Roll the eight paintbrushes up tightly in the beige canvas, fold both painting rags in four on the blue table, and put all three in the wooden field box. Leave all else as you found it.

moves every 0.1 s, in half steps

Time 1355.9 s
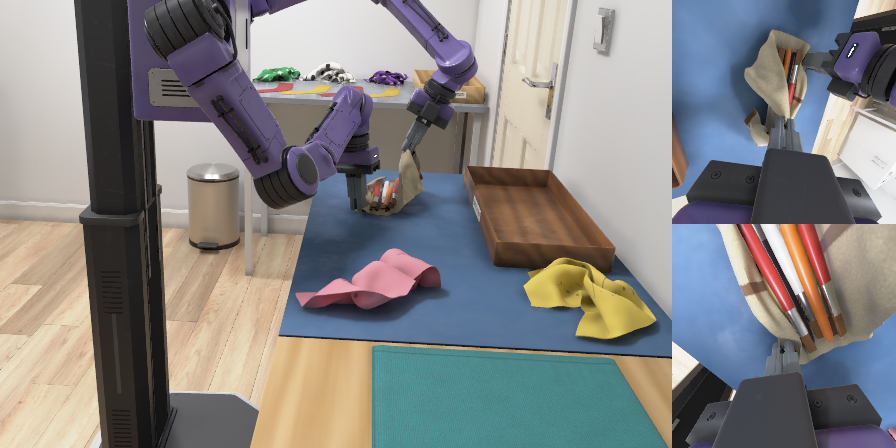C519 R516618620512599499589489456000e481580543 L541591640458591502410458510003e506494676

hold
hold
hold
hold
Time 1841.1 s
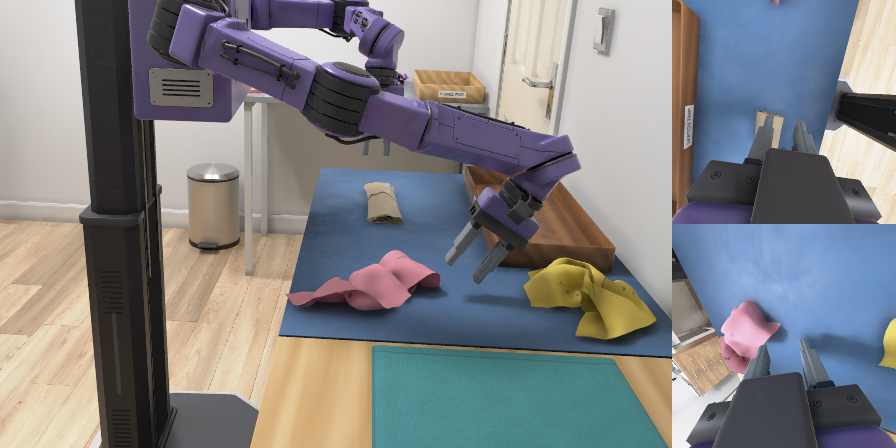C519 R553608515450586502586550495047e502539502 L522582593499597474400500505030e507522690

R437476470497506463500
R423484472498506462503e381482373
R414494477498506462500
R414506480498506462503
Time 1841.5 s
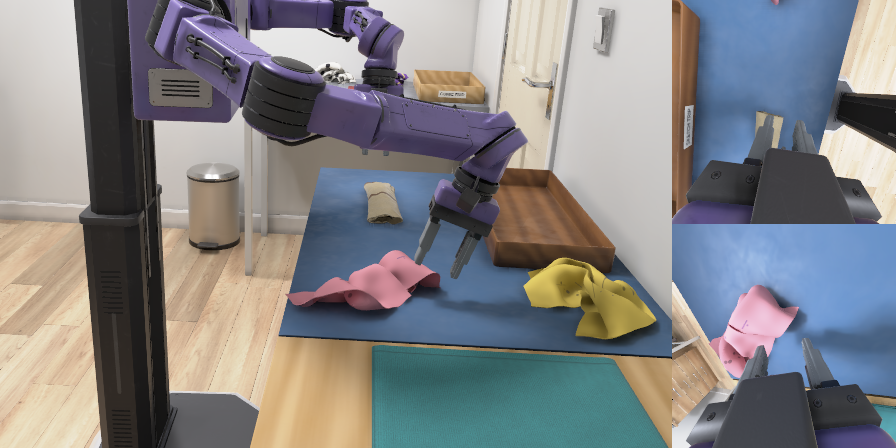C519 R540606511471596502595529491053e483535480 L521582593499597474400500505030e507522690

R423514485496506461500
R434522488497506463500
R455524494497504469500
R475522498499504477500
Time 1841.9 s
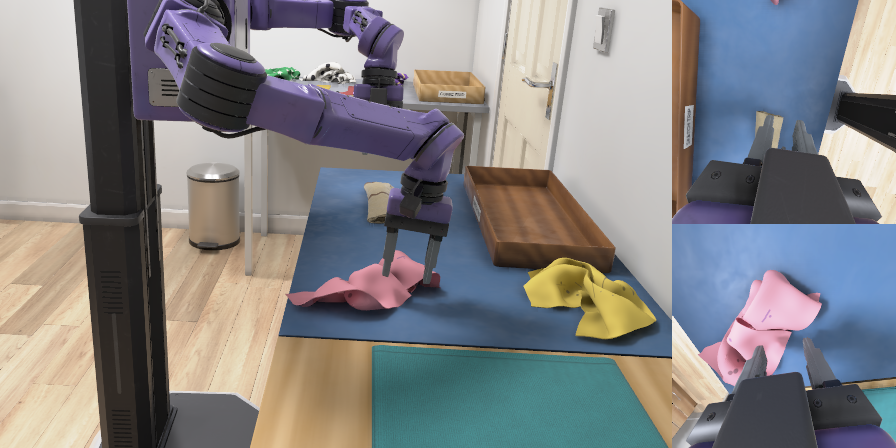C519 R531609509490599500599510488053e466531469 L521581593499597474400500505030e507522689

R490524501499502487500
R497526500
R499532498500500497500
R500536500
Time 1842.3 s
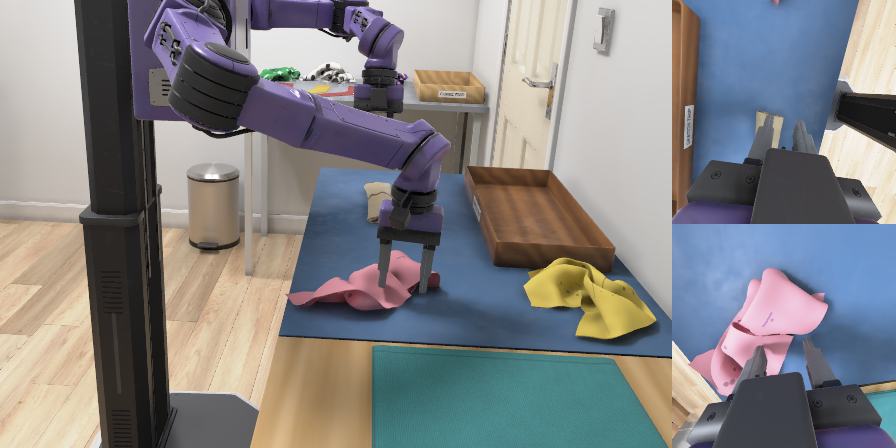C519 R529614509496600500599504487053e463531468 L521582593499597474400500505030e507522689

R500536500
R500530500
R500520500
hold
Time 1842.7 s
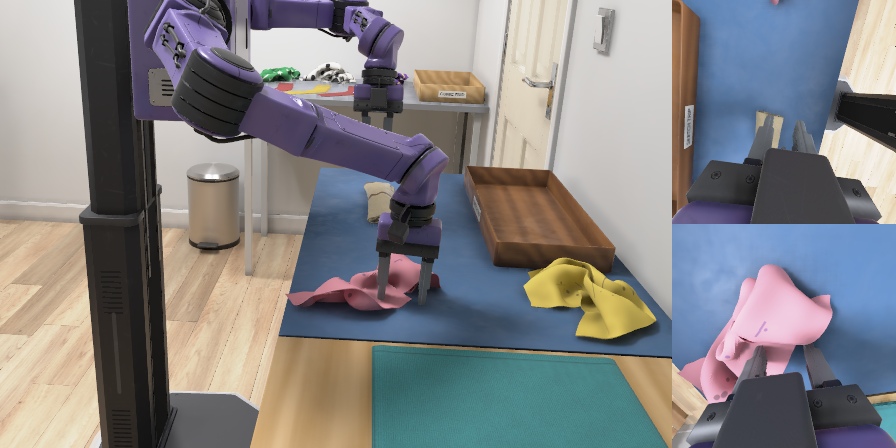C519 R529618509496600500599504487053e464532469 L521581593499597474400501505030e507522689

hold
hold
hold
R500504500500500500496
hold
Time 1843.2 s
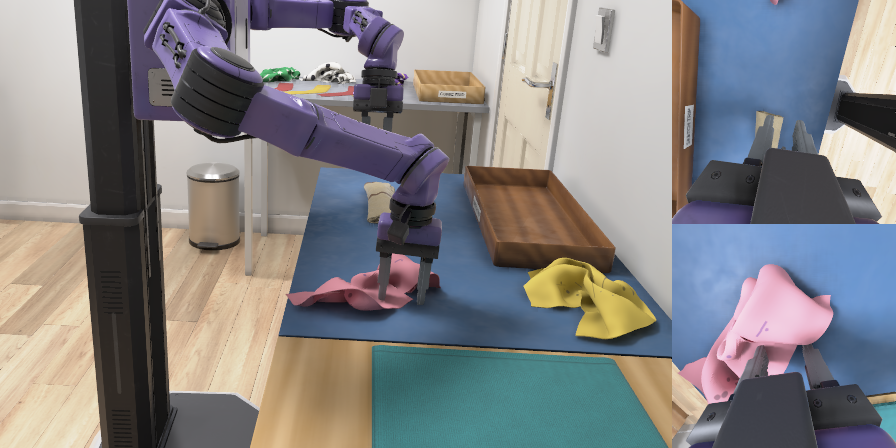C519 R529618509496600501599504487049e464532469 L521581593499597474400501505030e507522689

R500504500500500500497
hold
R502504499499500498496
hold
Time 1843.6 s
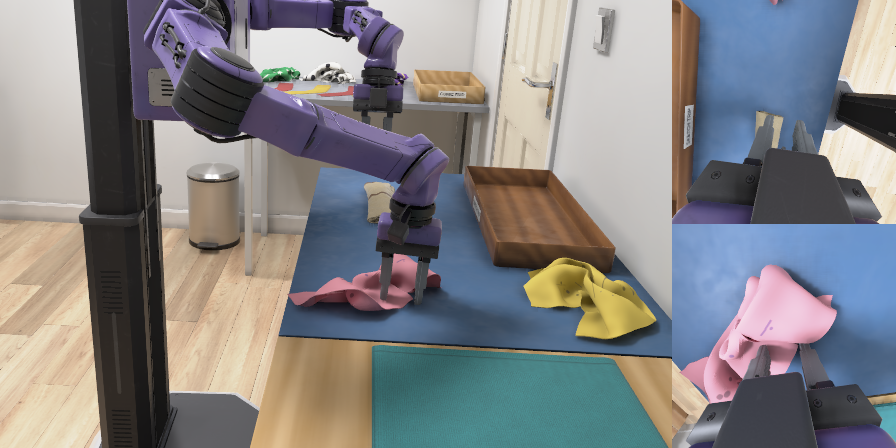C519 R529618509496600501599504487043e464532469 L521581593499597474400501505030e507522689

R502504499499500498496
hold
R502504499500500500497
hold
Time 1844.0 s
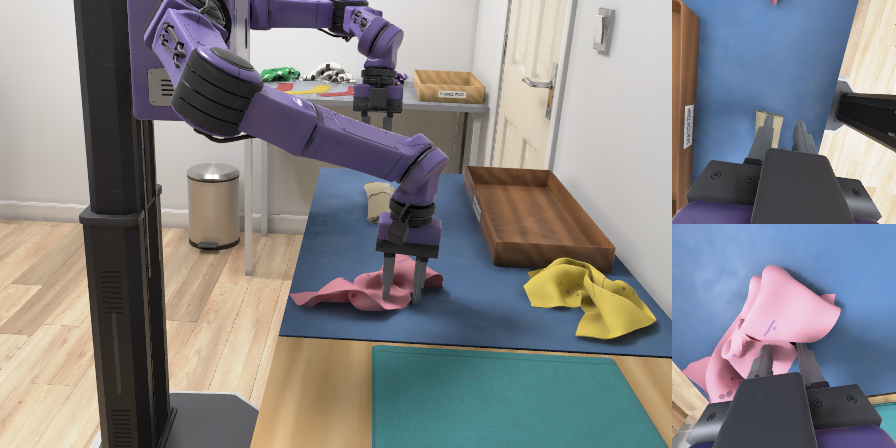C519 R529618509496600501599504487037e464532469 L521581593499597474400501505030e507522689

hold
hold
R500504497499502498496
hold
R502504499499500498497
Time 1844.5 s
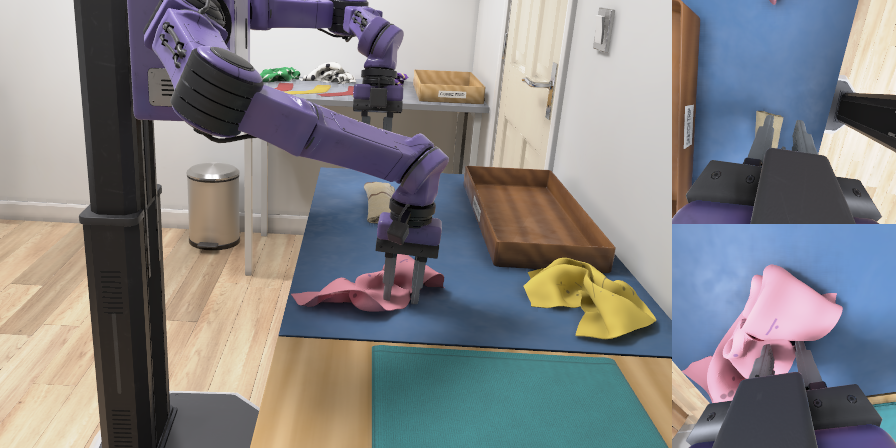C519 R529618509496600501599504487033e464532469 L521581593499597474400501505030e507522689

hold
R502506499500500500496
hold
R502506499500500500496
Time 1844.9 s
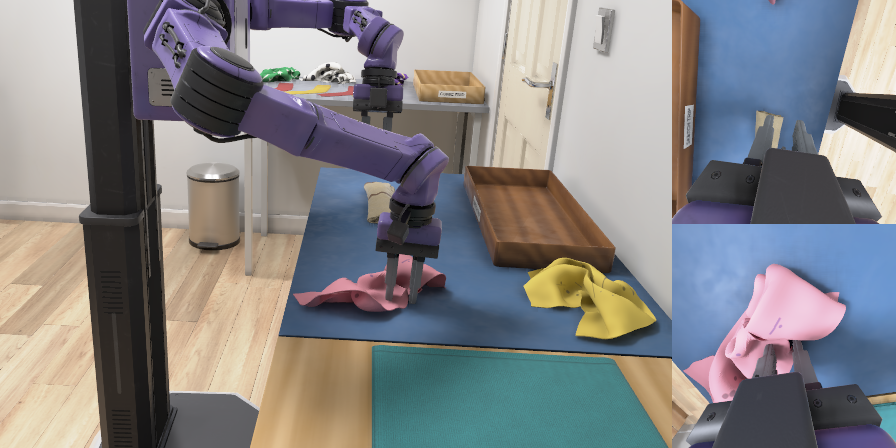C519 R529618509496600501599504487026e464532469 L521581593499597474400501505030e507522689

hold
R502506499499500498496
hold
R500506497499500498496
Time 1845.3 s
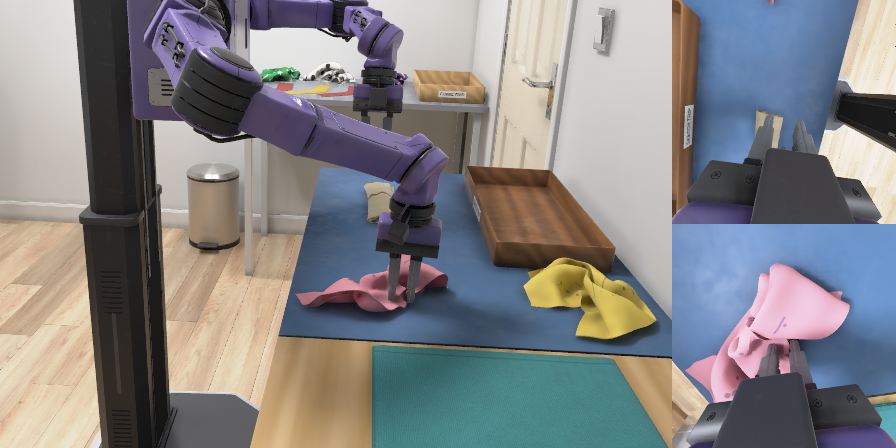C519 R529618509496600501599504487019e464532469 L521581593499597474400501505030e507522689

hold
R500506497498500501496
hold
R502506499500502500497
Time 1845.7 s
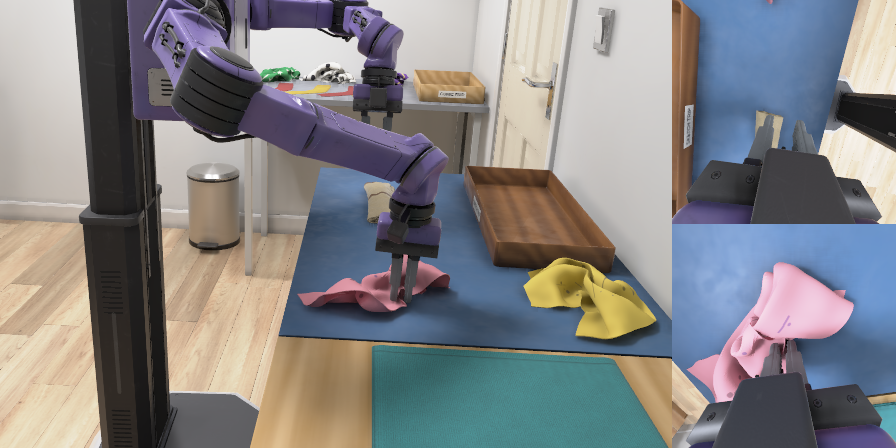C519 R529618509496600501599504487011e464532469 L521581593499597474400501505030e507522689

hold
R502506499499500498497
hold
hold
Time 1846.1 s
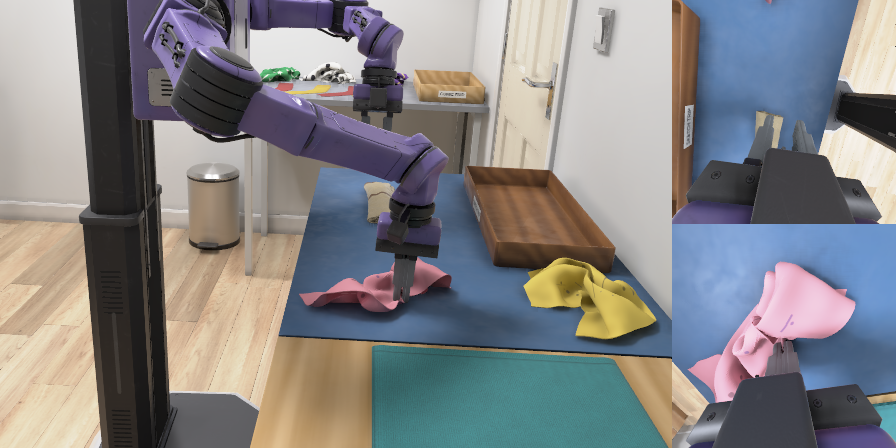C519 R529618509496600501599504487003e464532469 L521581593499597474400501505030e507522689

hold
hold
R500506497500500500505
hold
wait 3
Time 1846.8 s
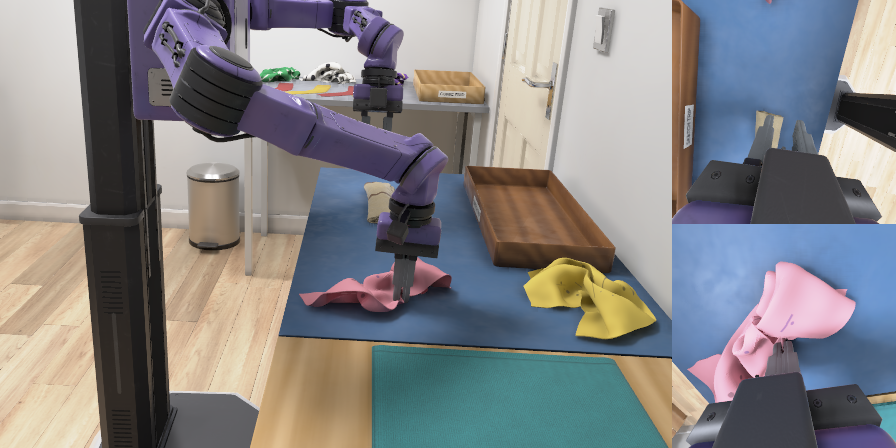C519 R529618509496600501599504487003e464532469 L521581593499597474400501505030e507522689

hold
R502498499
R502486499
R504474499499500498500
R503462500499500496500
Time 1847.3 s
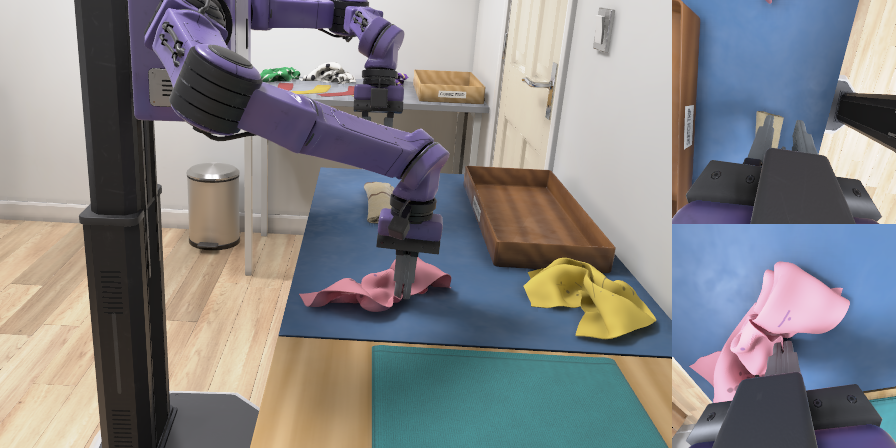C519 R530616509497600500599503487003e464532469 L521582593499597474400500505030e507522689

R503456500
R503456500499500496500
R503460500
R503468500
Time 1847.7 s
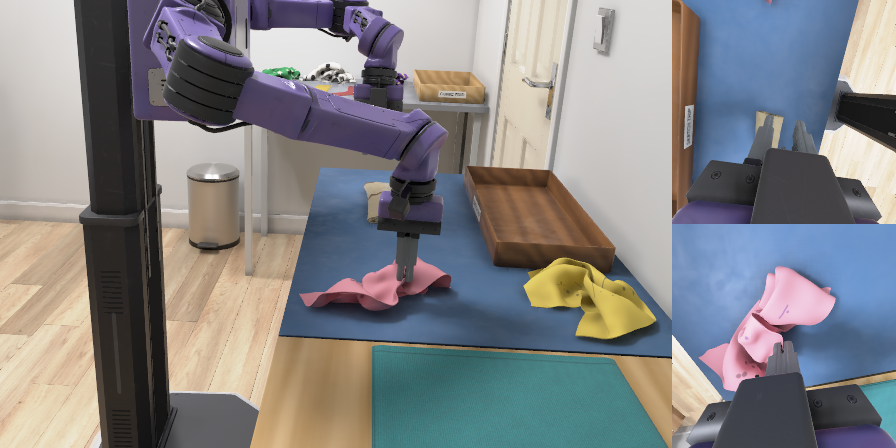C519 R530609509499600500599501487003e462529468 L521581593499597474400501505030e507522689

hold
R500490500
hold
hold
hold
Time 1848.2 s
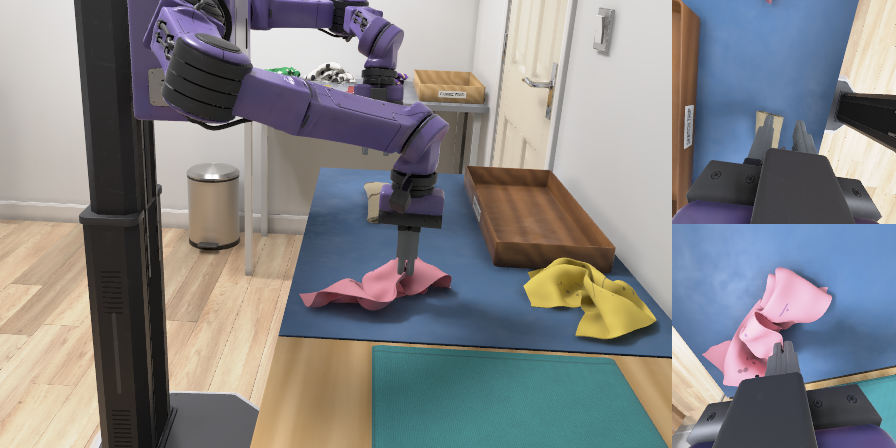C519 R530607509499600500599501487003e461528467 L521581593499597474400500505030e507522689

R500494500502500499500 L501500502498500501500
R500486500 L503500500498500501503
R501470502503500497500 L506502500496500501500
R503456503503498497500 L507502499
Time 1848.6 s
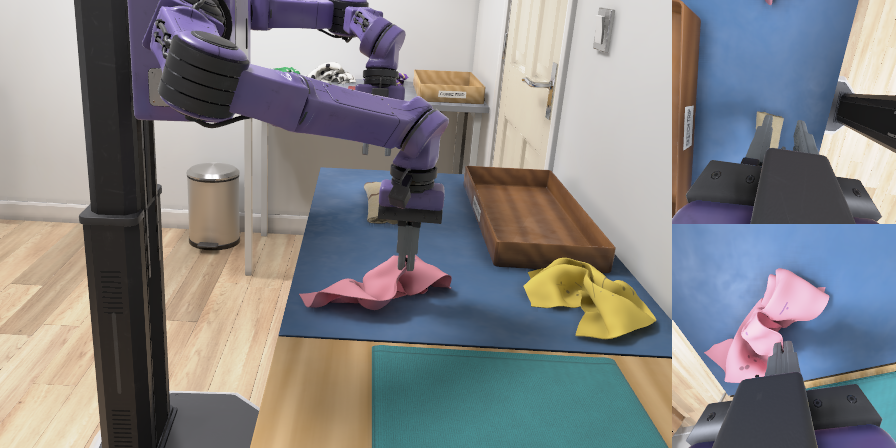C519 R530605509500600501599500487003e460527467 L522582593499596473400500505033e507522690

R504438505505498496500 L513504499493500501500
R505426509506498495500 L516504500492498499500
R505416512508498493500 L517504501490498501500
R506412516508496493500 L517506501490500501504
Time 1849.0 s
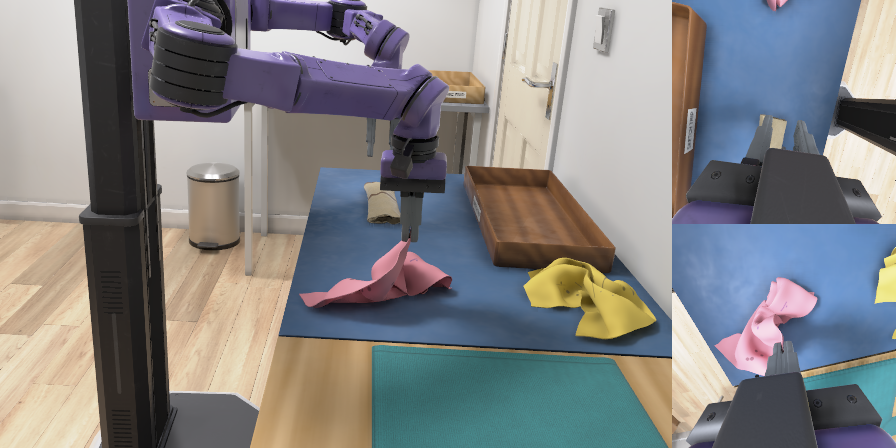C519 R531591510504600505599497488003e458524466 L524582593499595468400500504034e506524691

R507412520508496493500 L517506498490500501500
R510412523506496495500 L518506500489500499500
R511414525506498495500 L517504498489500499500
R512412526506498495500e510498502 L518504500489500499504e491520511
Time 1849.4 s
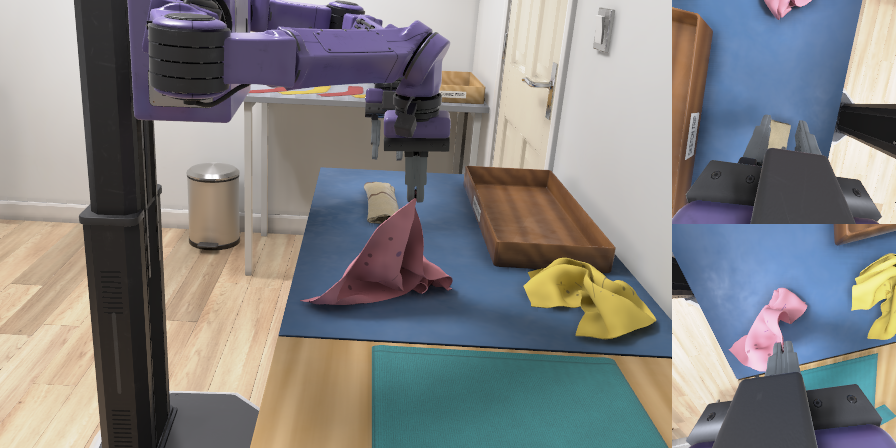C519 R533576514507599508599494490003e457522466 L527583593498593463400500504041e504526693

R512414529508496493500 L517504498490500501500e492522509
R512414532508496493500 L518506500490500501500
R515416535508496493500 L518506500490500501500
R516416537508498493500 L518506500490500501503
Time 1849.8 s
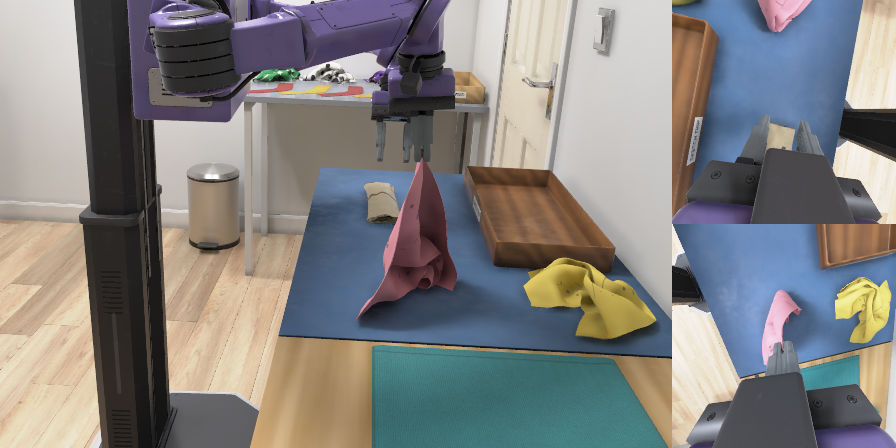C519 R535562519511599513599490492003e459521466 L531584593498590457400500505044e503530695

R517418538508498493500 L517504498490500501500
R517418541508496493500 L517504498490500501500
R516418542508496493500 L517504498489500499500
R517418544509496492500 L518506500489500499503
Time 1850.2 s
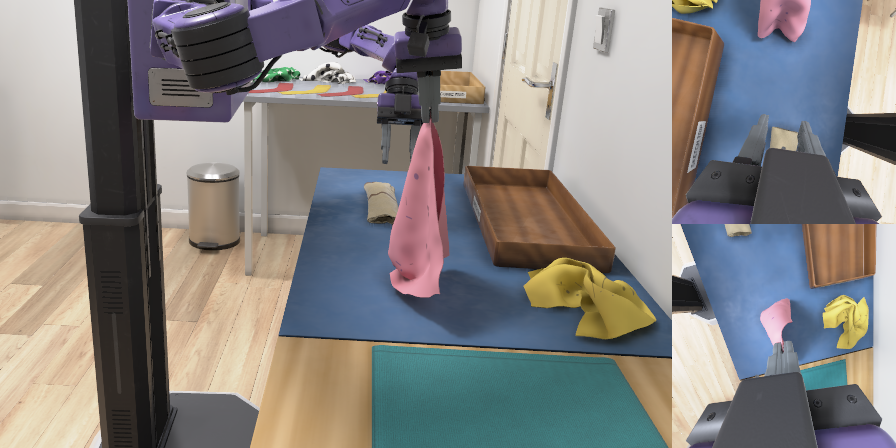C519 R538548526514597517599487493003e465519468 L534585592498588452400500505047e502532696

R517420547508496491500e542494514 L518506500489500499500
R518422548508496491500 L517506501490500501500
R516424549509496489500 L516504500490500501500
R516428549511496491500 L517504498490500501503
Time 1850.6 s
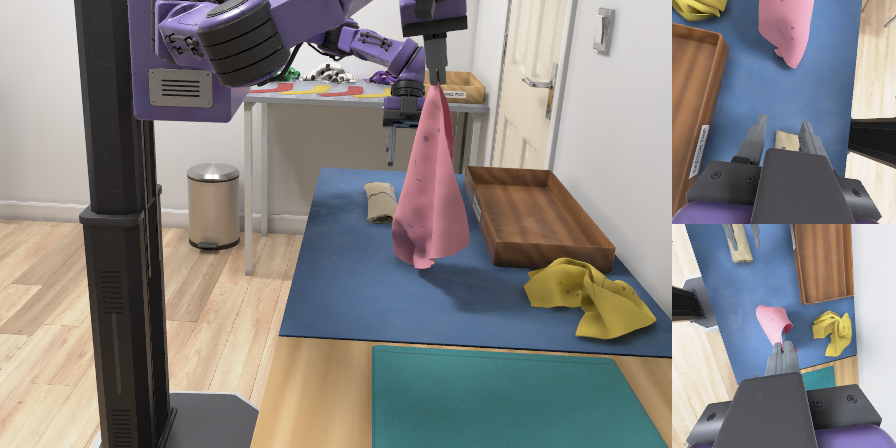C519 R540536533518596522598483494003e472517471 L536586592498585447400500505047e501534697

R514438546512496489500 L516504500490500501500
R510450542511496491500 L513504499
R506466532509496492500 L508502501494500500500
R503478521508498493500
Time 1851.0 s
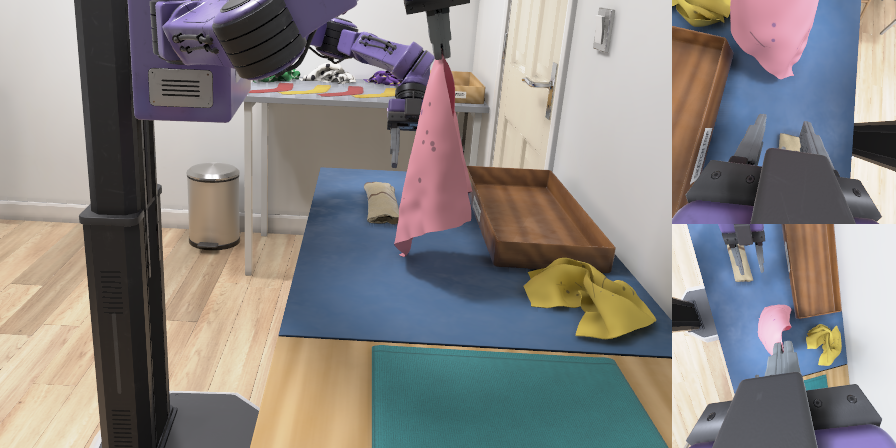C519 R542527540523593528597478495003e476515473 L539586592497582443400500505050e501536697

R501490510505498496500 L502500499
hold
R500498500
hold
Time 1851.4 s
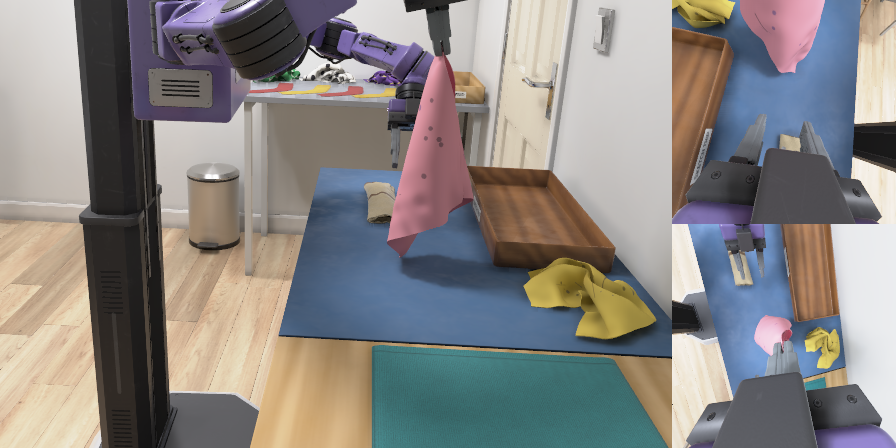C519 R542525542524592530597476496003e476515473 L539586592498582443400500505050e500536697

hold
hold
hold
hold
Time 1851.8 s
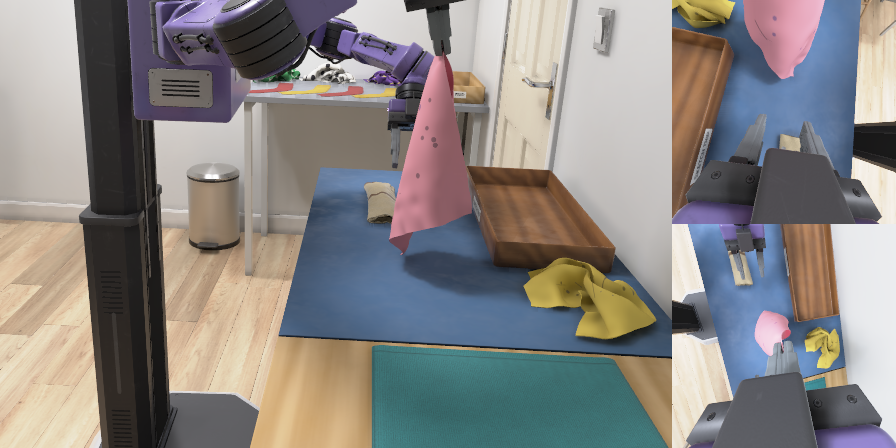C519 R542525542524592530597476496003e477515473 L539586592498582443400500505050e500536697

hold
hold
hold
hold
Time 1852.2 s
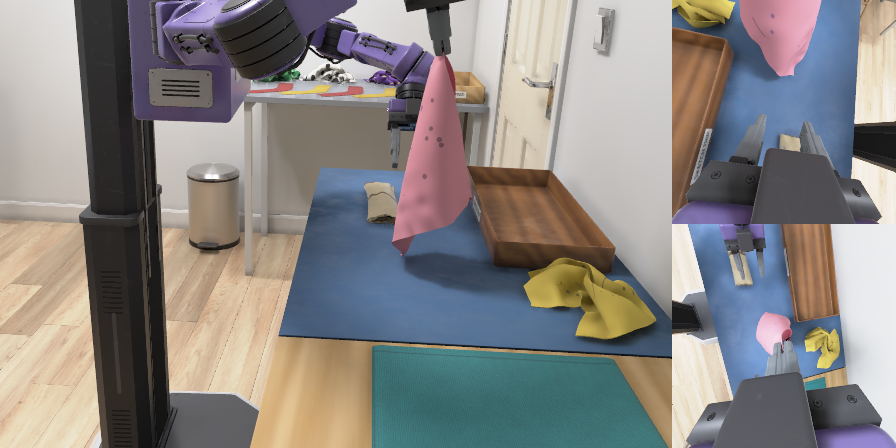C519 R542525542524592530597476496003e477515473 L539586592498582443400500505050e500536697

hold
hold
hold
hold
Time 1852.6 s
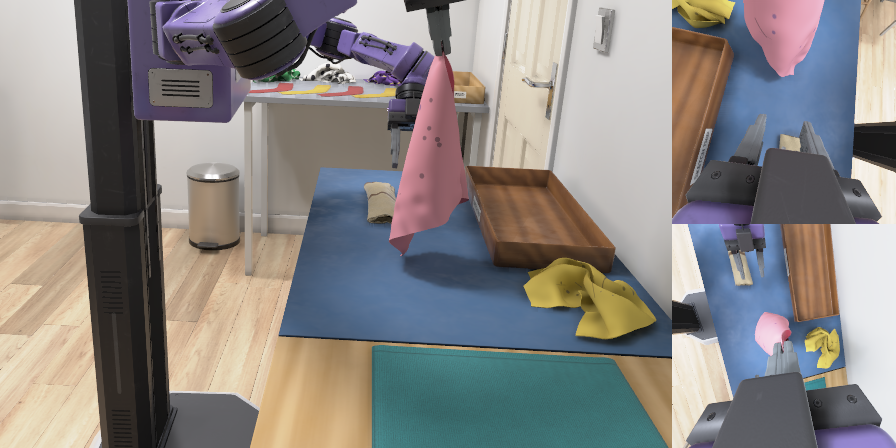C519 R542525542524592530597476496003e477515473 L539586592498582443400500505050e500536697

hold
hold
hold
hold
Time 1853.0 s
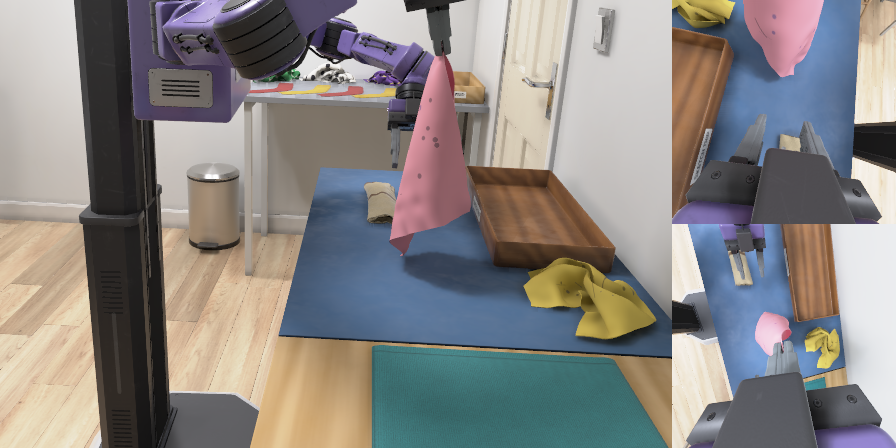C519 R542525542524592530597476496003e477515473 L539586592498582443400500505050e500536697

hold
hold
hold
hold
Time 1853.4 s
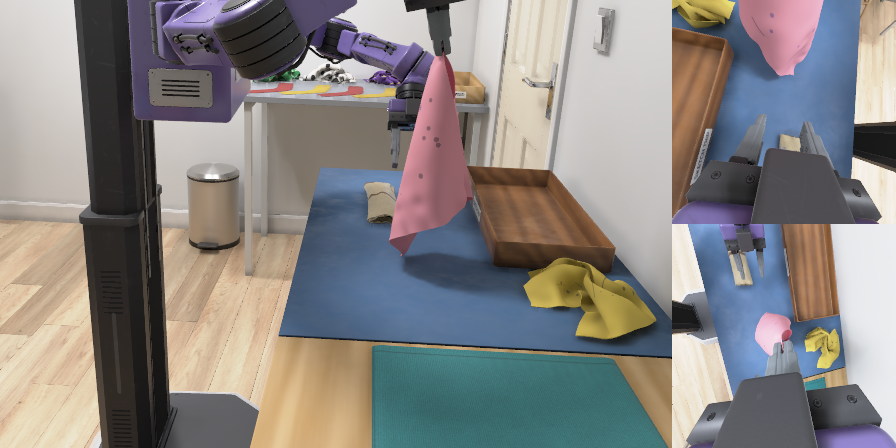C519 R542525542524592530597476496003e477515473 L539586592498582443400500505050e500536697

hold
hold
hold
hold
